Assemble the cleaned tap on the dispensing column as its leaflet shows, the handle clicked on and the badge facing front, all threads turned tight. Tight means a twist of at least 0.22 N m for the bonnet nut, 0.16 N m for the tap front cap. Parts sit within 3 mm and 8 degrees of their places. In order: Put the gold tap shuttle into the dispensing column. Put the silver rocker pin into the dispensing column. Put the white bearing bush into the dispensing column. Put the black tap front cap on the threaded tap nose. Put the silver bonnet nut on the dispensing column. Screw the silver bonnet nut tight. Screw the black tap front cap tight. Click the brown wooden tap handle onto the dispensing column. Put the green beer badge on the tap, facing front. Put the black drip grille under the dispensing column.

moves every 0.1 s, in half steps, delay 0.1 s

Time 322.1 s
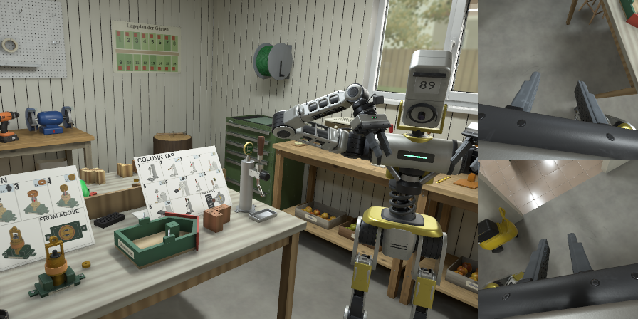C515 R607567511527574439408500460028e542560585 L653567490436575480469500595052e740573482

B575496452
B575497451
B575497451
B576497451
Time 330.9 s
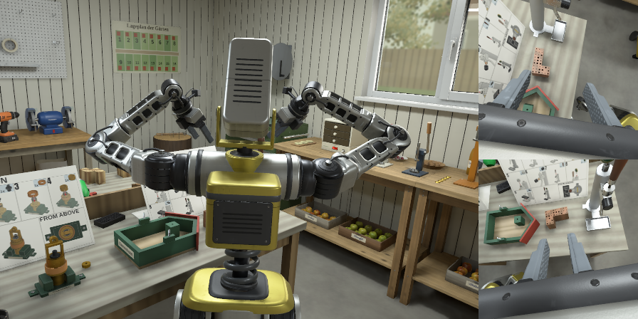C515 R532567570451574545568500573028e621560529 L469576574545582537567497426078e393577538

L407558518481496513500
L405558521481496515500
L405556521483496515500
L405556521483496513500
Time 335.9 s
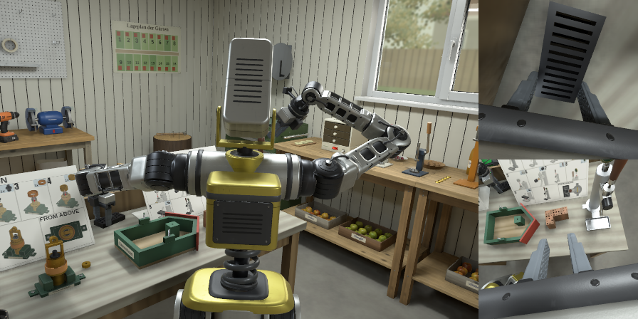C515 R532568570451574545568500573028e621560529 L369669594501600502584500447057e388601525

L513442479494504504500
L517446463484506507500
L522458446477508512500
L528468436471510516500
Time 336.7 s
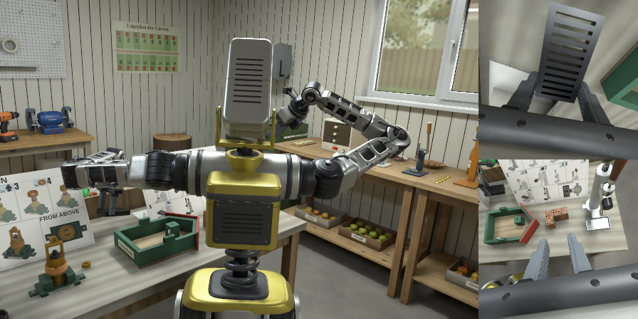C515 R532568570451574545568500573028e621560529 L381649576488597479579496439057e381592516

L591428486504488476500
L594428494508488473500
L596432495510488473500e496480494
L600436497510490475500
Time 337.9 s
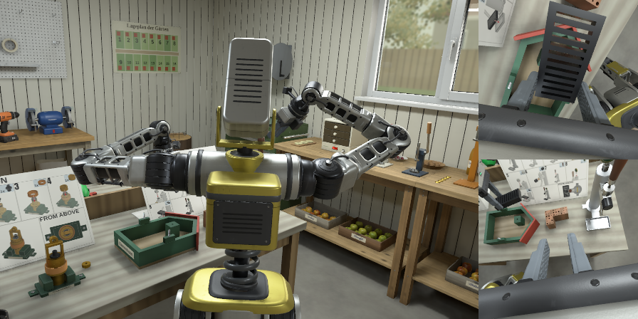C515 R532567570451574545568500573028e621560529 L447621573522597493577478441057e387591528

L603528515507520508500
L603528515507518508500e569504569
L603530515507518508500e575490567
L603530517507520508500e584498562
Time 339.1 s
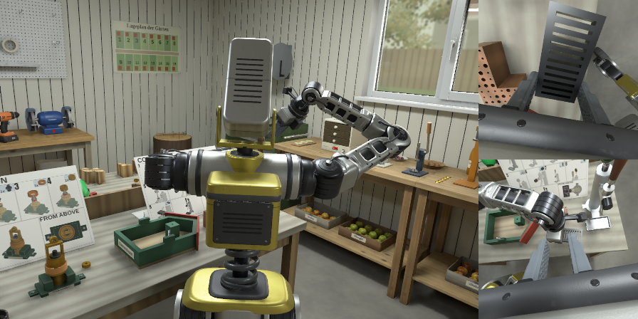C515 R532568570451574545568500573028e621560529 L513644585502600499549499413057e444597563

L540574529
L526558524500500498500
L511532515
hold
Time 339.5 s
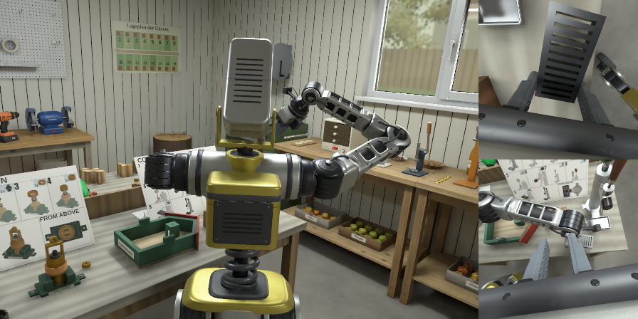C515 R532568570451574545568500573028e621560529 L523659591501600501546500411057e457602561

L498500500
hold
L498502500
L496512502
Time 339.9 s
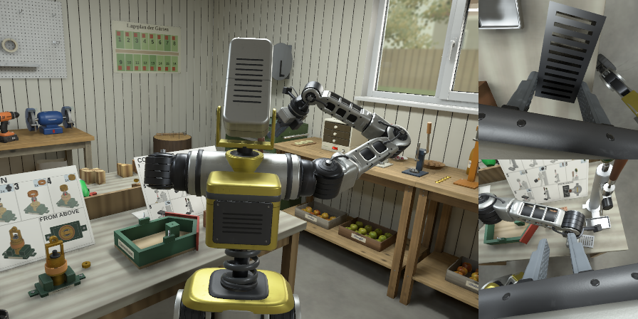C515 R532567570451574545568500573028e621560529 L523661591502600501546500411057e457603561

L496522504
L496528504
L494528502
L494526502
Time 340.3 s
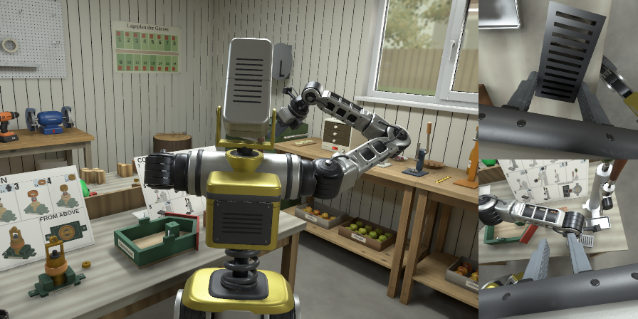C515 R532568570451574545568500573028e621560529 L523665592502600500547500411057e457604560

L494524504
L498514502
L500504500
hold
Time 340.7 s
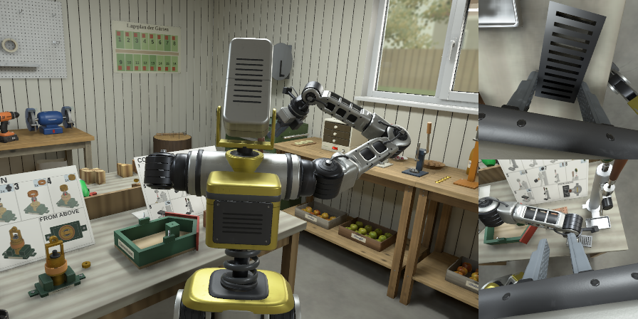C515 R532568570451574545568500573028e621560529 L522670593502600501547500411057e457606560

hold
L500500500500500500525
hold
hold
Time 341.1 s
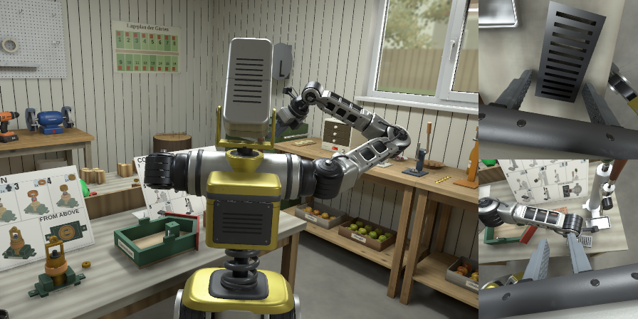C515 R532568570451574545568500573028e621560529 L522670593502600501546500411082e457606560

hold
L500484500
L500456500
L498438500502500496500
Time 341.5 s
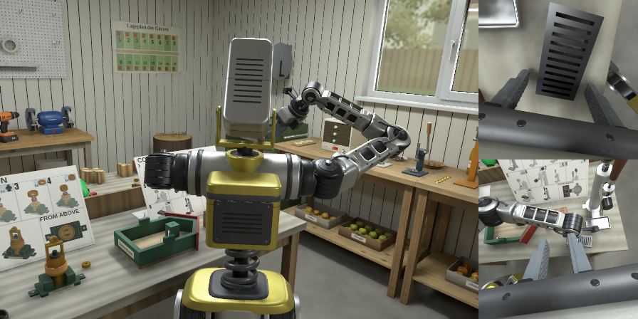C515 R532568570451574545568500573028e621560529 L522667593502600501546500411082e457606560

L496438500507500487500
L494452498511500479500
L494468496514500471500
L494478496516500467500
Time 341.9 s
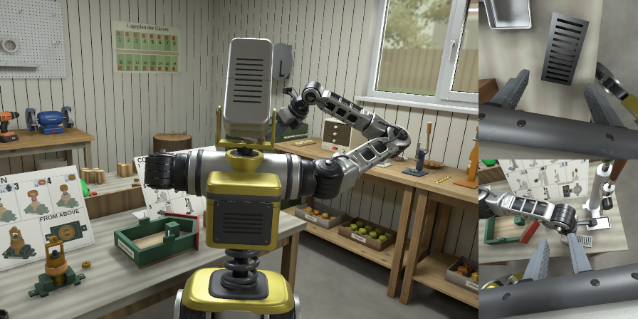C515 R532568570451574545568500573028e621560529 L521655592513599507546500411082e449602562

L494480496518500467500
L494480496518500467500
L494480496518500465500e434532468
L492480497518500465500
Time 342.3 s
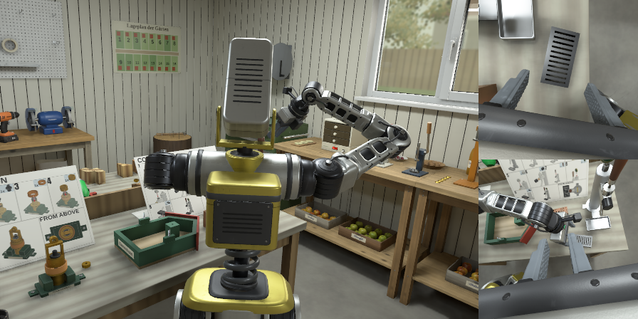C515 R532567570451574545568501573028e621560529 L519650592538590520546500411082e432606558

L492480495518500467500
L494480496516500471500
L496484498512500475500
L496490498507500483500
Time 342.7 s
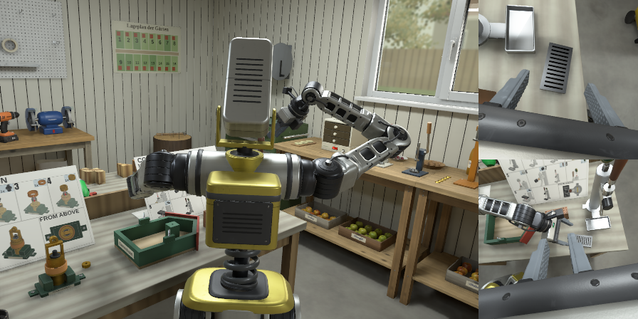C515 R532567570451574545568500573028e621560529 L518646591558576531547500412082e420612550

hold
hold
hold
hold
L508522503
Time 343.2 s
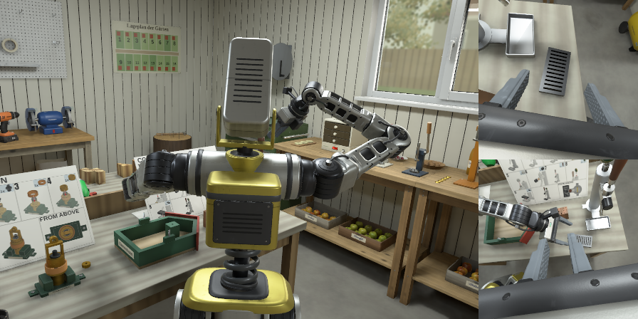C515 R532568570451574545568500573028e621560529 L517645590561572532547500412082e417613547

L519544509502500500500
L523556510
L523558512
L519546509
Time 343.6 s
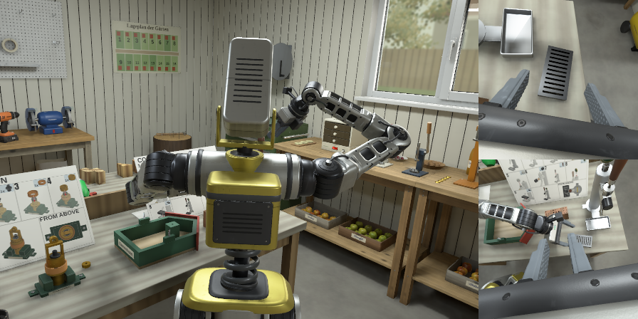C515 R532568570451574545568500573028e621560529 L521653592561572533547500412082e420617547

L515534507
L511528507
L510528505
L510526505
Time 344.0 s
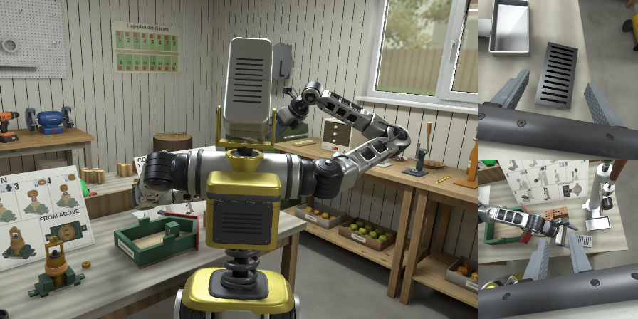C515 R532567570451574545568500573028e621560529 L524661594561572533547500412082e424621547

L510522505
L506514502
hold
hold
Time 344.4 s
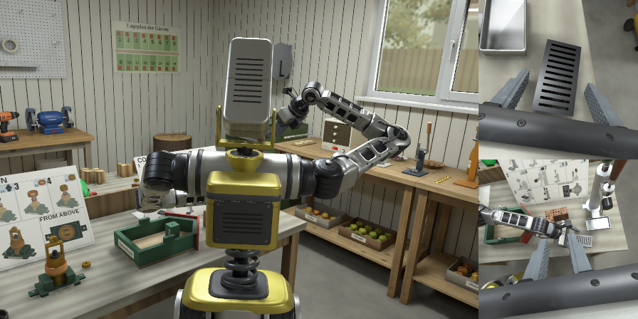C515 R532568570451574545568500573028e621560529 L526666595561572533547500412082e427623546

hold
L500500500500500500460
L500500500500500500460
L500500500500500500460
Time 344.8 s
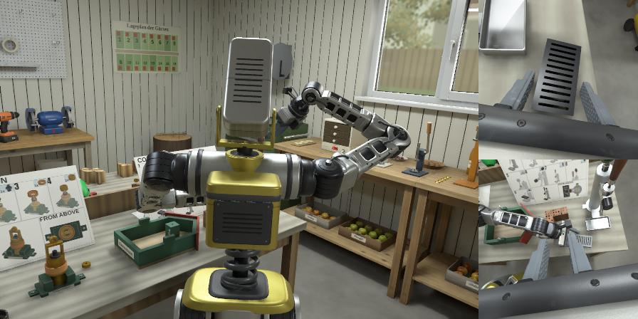C515 R532568570451574545568500573028e621560529 L526666595561572533547500412057e427623546

L500500500500500500490
L500486500500500500490
L500464500500500500490
L501448508500496500500
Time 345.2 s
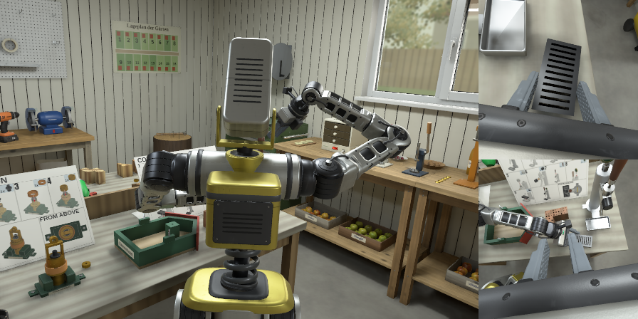C515 R532568570451574545568500573028e621560529 L526664595561572533547500412057e427622546

L501446520500492500500
L503460538500484500500e515482519
L504482558500474500500e527490518
L504498562500472500500
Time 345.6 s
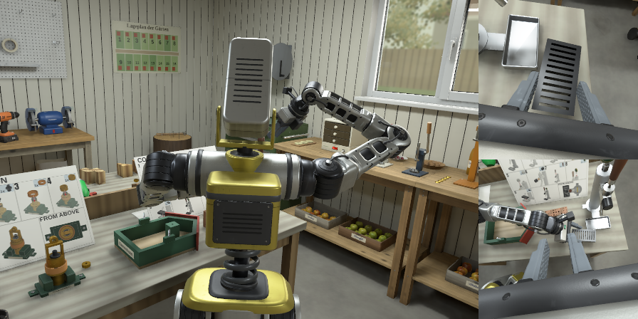C515 R532568570451574545568500573028e621560529 L526655601558572538555500416057e428619550

L504502552500476500500
L502502534500484500500
L501500514
hold
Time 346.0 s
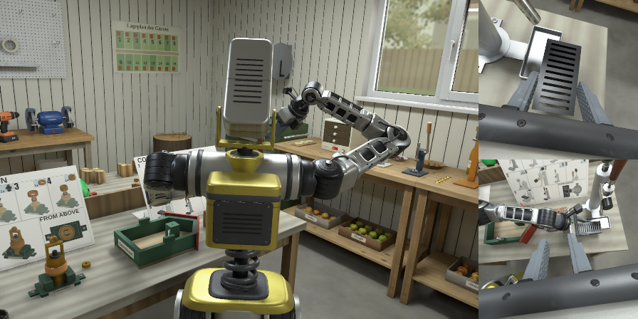C515 R532567570451574545568500573028e621560529 L527655611551572546567500426057e434619552

L500500498502500500500
hold
L500500500
L503500512502500500500
